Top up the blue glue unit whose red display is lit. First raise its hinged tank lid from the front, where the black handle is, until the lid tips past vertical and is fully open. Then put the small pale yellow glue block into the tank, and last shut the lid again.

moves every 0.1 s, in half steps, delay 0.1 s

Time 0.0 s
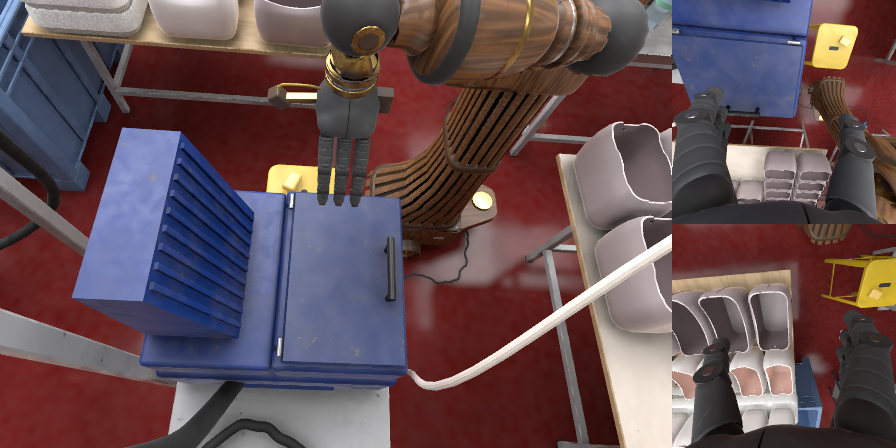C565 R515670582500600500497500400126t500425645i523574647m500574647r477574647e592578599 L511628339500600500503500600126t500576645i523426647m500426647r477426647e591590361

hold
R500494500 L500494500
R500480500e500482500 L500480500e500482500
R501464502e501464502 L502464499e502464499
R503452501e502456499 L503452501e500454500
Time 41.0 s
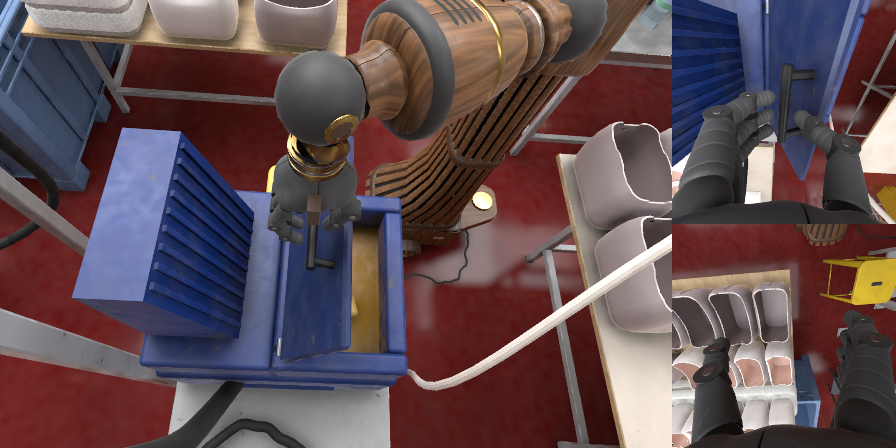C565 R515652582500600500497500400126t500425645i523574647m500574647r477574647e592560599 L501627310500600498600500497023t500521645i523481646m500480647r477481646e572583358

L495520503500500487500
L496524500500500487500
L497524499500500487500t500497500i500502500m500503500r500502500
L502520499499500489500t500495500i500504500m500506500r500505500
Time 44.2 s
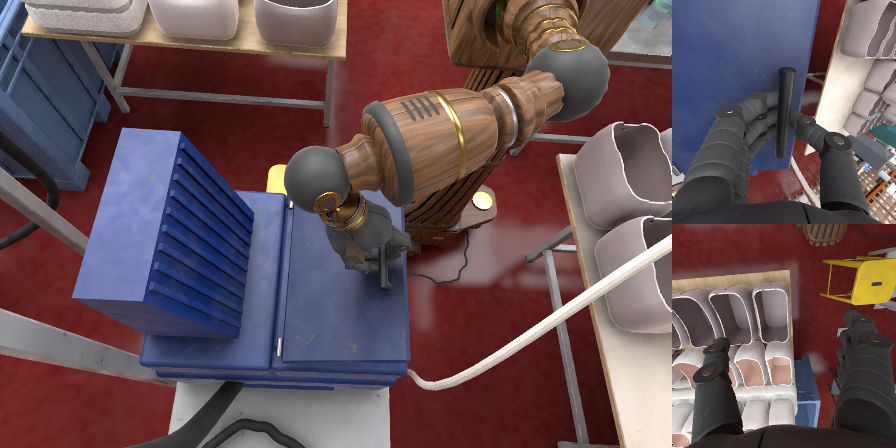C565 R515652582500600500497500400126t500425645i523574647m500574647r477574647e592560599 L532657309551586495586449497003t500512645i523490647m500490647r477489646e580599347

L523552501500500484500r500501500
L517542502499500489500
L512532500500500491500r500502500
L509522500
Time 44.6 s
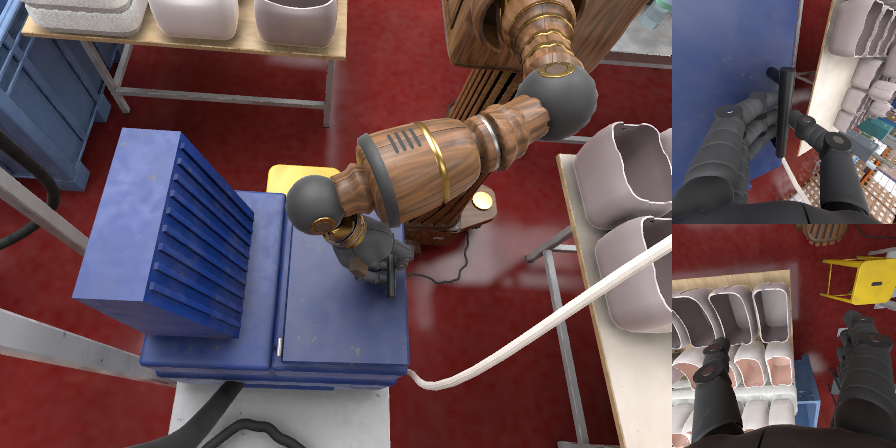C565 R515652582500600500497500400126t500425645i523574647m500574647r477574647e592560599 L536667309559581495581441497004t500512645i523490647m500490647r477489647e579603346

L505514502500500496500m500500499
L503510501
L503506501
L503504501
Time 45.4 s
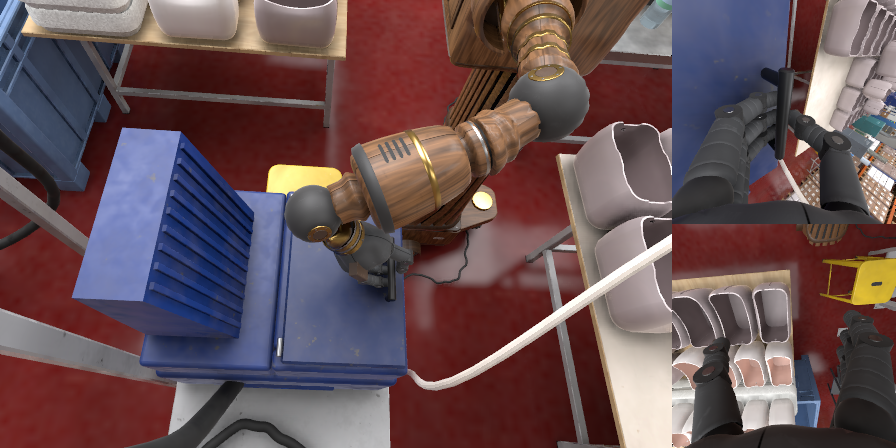C565 R515652582500600500497500400126t500425645i523574647m500574647r477574647e592560599 L537670309561579495579438497003t500511645i523490647m500491646r477491647e578604346

L500502500
hold
L503502501
hold
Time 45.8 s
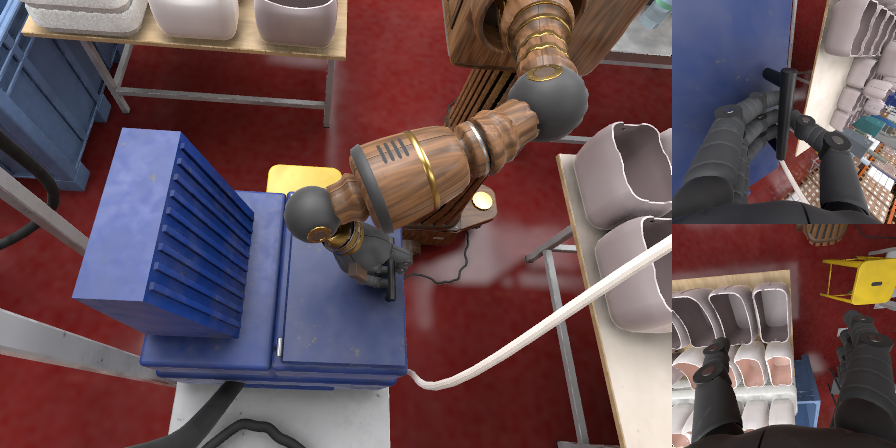C565 R515652582500600500497500400126t500425645i523574647m500574647r477574647e592560599 L537671309561579495579438497003t500511645i523490647m500491646r477490647e577604346

L500502500
L500502500t500504500i500496500m500496500r500496500
L500502500t500507500i500493500m500493500r500494500
Lr500494500
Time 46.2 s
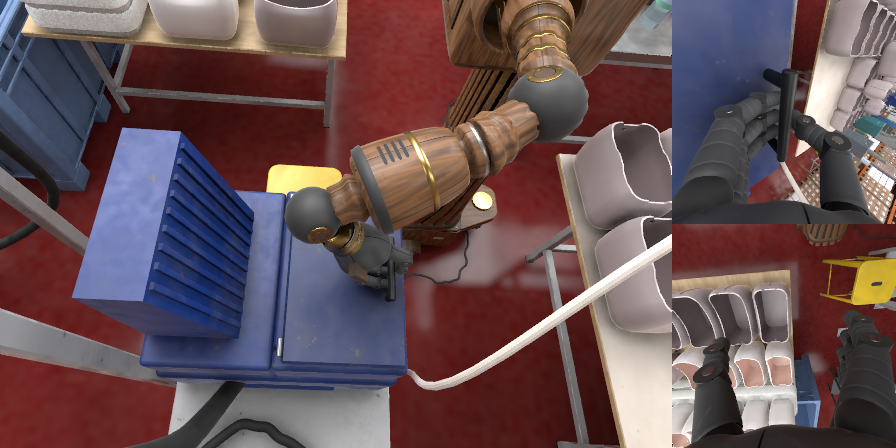C565 R515652582500600500497500400126t500425645i523574647m500574647r477574647e592560599 L537671309561579495579438497005t500512645i523489647m500489646r477488647e578605345

L500496500
L500492500
hold
L500496500
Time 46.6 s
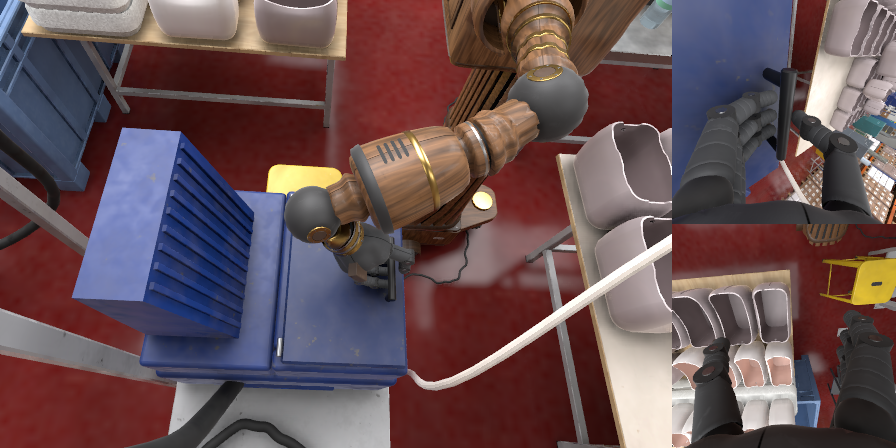C565 R515652582500600500497500400126t500425645i523574647m500574647r477574647e592560599 L537671309561579495579438497016t500518645i523483647m500484646r477484647e577604346

hold
hold
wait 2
L503500501
L506500499
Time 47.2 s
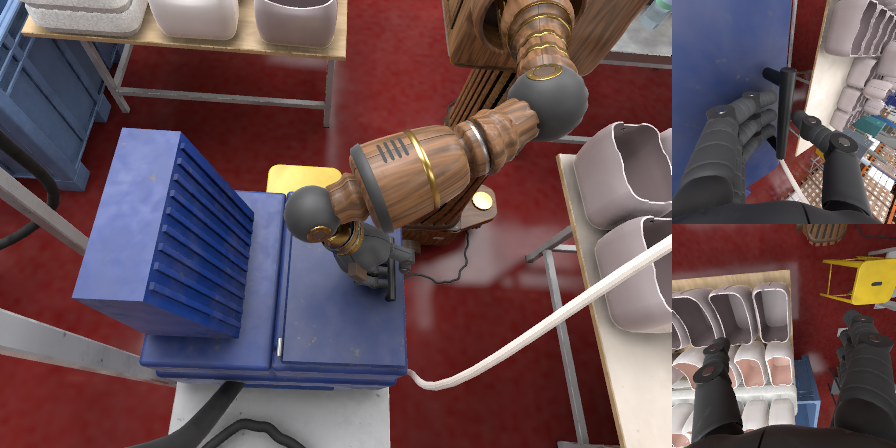C565 R515652582500600500497500400126t500425645i523574647m500574647r477574647e592560599 L537670309561579495579438497016t500518645i523483647m500484646r477484647e577604346

L508498498
hold
L502500499
hold
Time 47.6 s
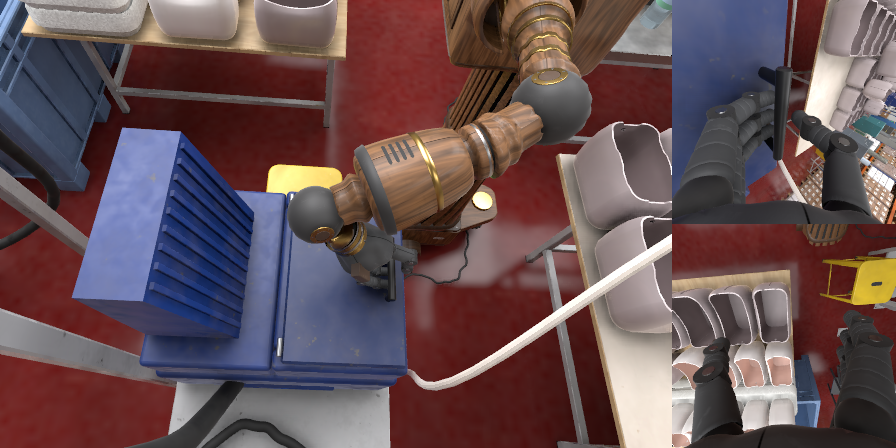C565 R515652582500600500497500400126t500425645i523574647m500574647r477574647e592560599 L538670309561579495579439497016t500518645i523483647m500484646r477484647e579605345

hold
L496494500t500506500i500495500m500494500r500494500
L489486501t500504500i500496500m500496500r500496500
L479470503t500507500i500493500m500493500r500493500
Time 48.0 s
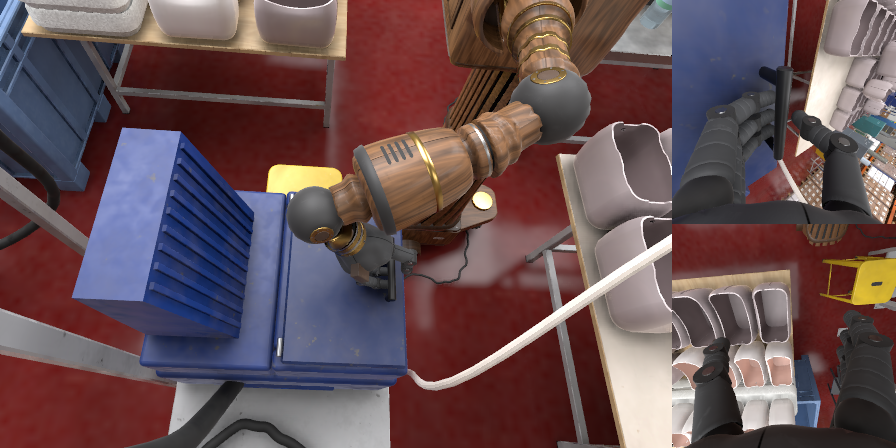C565 R515652582500600500497500400126t500425645i523574647m500574647r477574647e592560599 L537670309561579495579438497018t500519645i523483647m500483646r477483647e578605345

L470456503t500503500i500497500m500497500r500497500
L462442505t500506500i500495500m500494500r500495500
L457434505t500504500m500496500
L463442504i500497500
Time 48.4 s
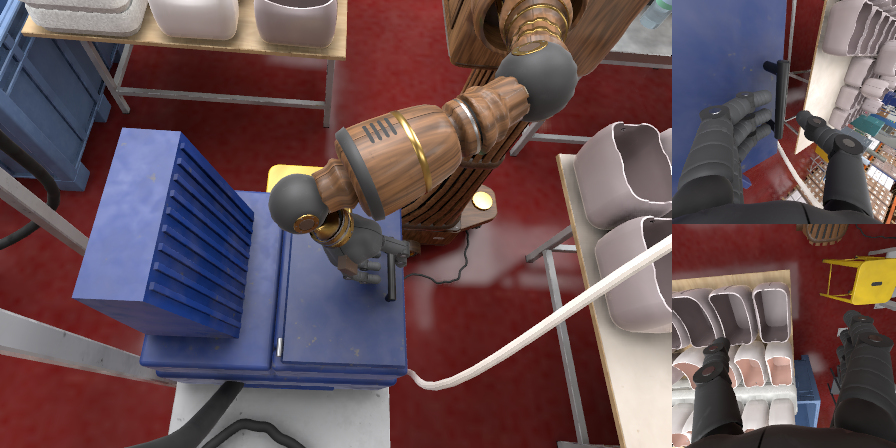C565 R515652582500600500497500400126t500425645i523574647m500574647r477574647e592560599 L531661309561579495579438497029t500524645i523477647m500477647r477477647e570598351

L474456503
L487476500
L499492498
hold
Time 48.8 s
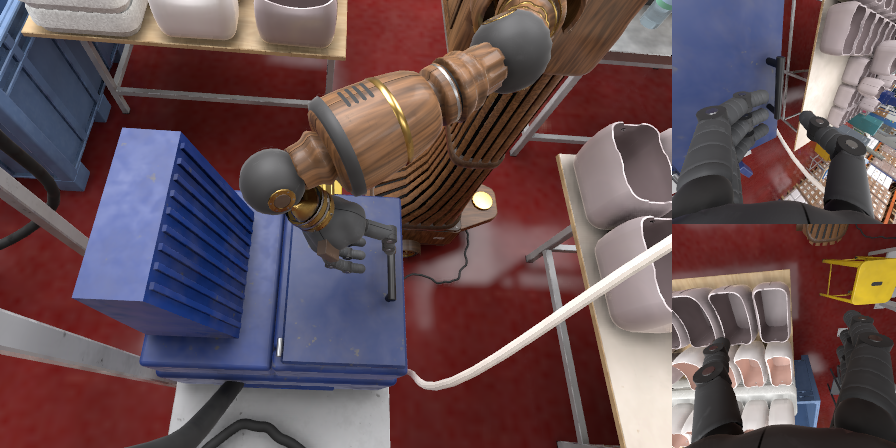C565 R515653582500600500497500400126t500425645i523574647m500574647r477574647e592560599 L525651310561579495579438498035t500527645i523474647m500474647r477474647e562594356

hold
hold
hold
L495500503
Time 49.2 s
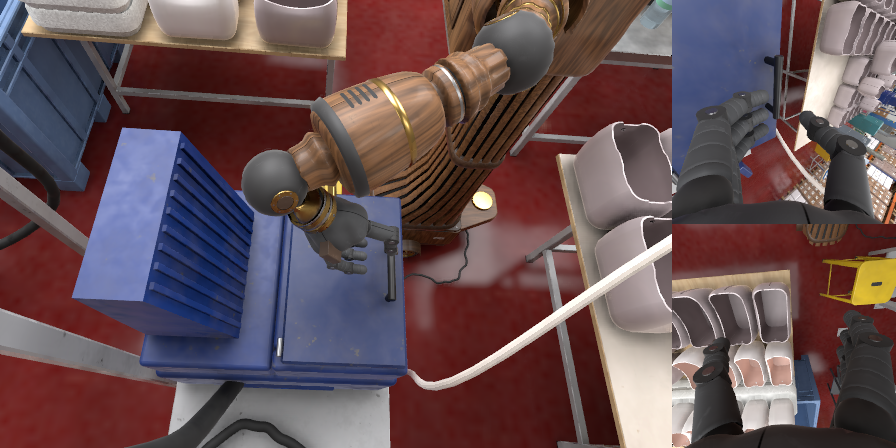C565 R515652582500600500497500400126t500425645i523574647m500574647r477574647e592560599 L525651309561579495579439497035t500527645i523474647m500474647r477474647e562594356

L495500503
hold
L504498498
hold
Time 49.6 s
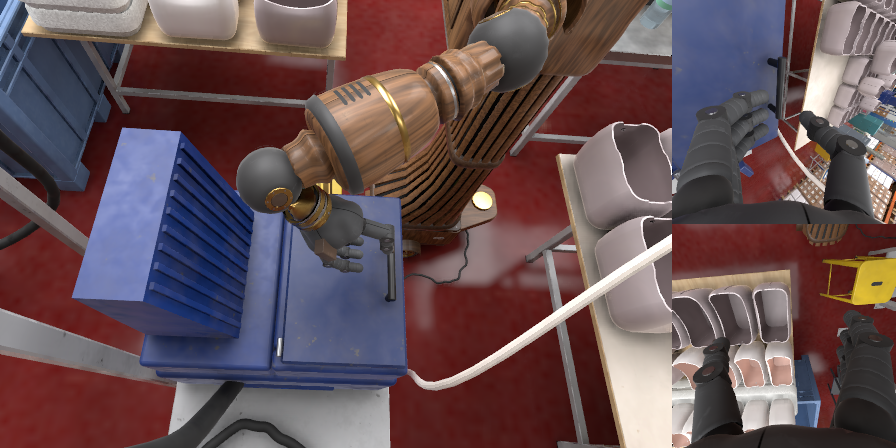C565 R515652582500600500497500400126t500425645i523574647m500574647r477574647e592560599 L524651310561579495579438497035t500527645i523474647m500474647r477474647e561594357

hold
hold
hold
hold
hold
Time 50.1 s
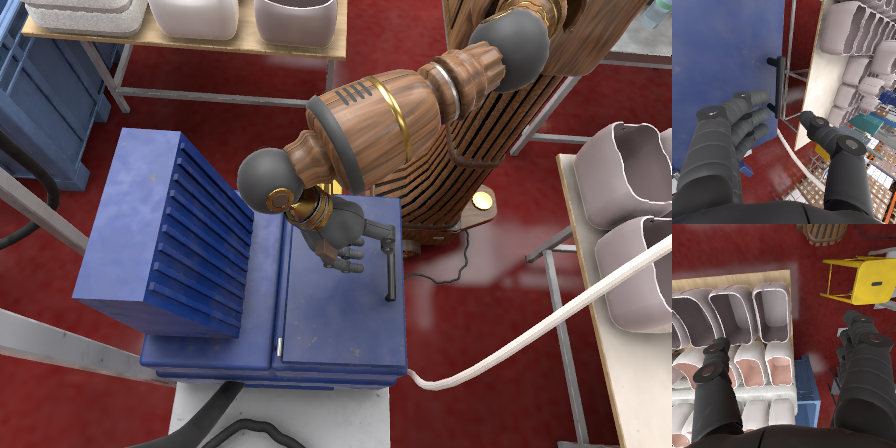C565 R515652582500600500497500400126t500425645i523574647m500574647r477574647e592560599 L524651310561579495579438497035t500527645i523474647m500474647r477474647e561594357

hold
hold
L503500501
hold
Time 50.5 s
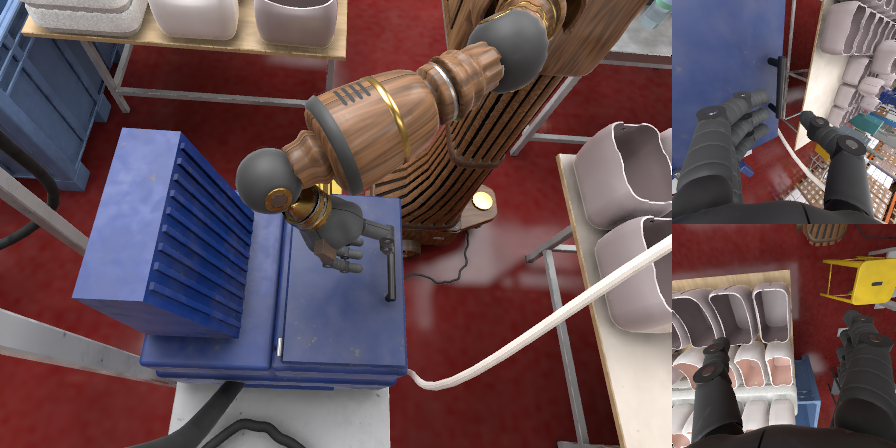C565 R515652582500600500497500400126t500425645i523574647m500574647r477574647e593560599 L524651310561579495579438497035t500527645i523474647m500474647r477474647e561594357

R500500500
R497500499
hold
R497500499
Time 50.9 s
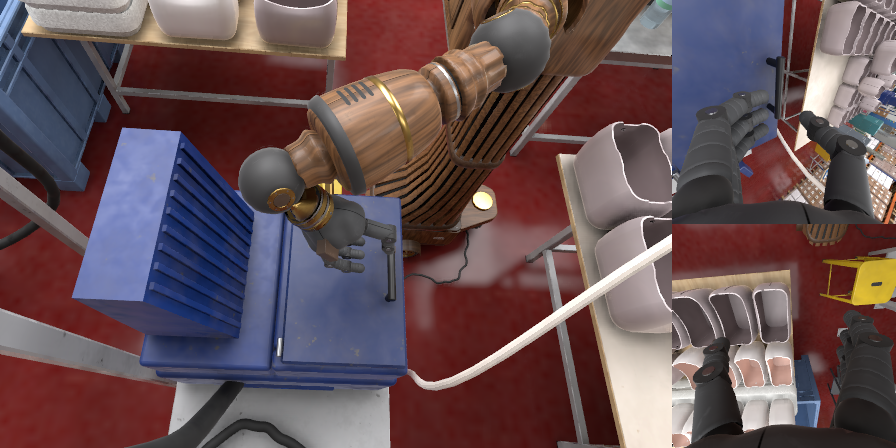C565 R515652582500600500497500400126t500425645i523574647m500574647r477574647e592560599 L524651310561579495579439498035t500527645i523474647m500474647r477474647e561594357

R500498500
R503498501
R505498502
hold
hold
hold
hold
R500500500
done
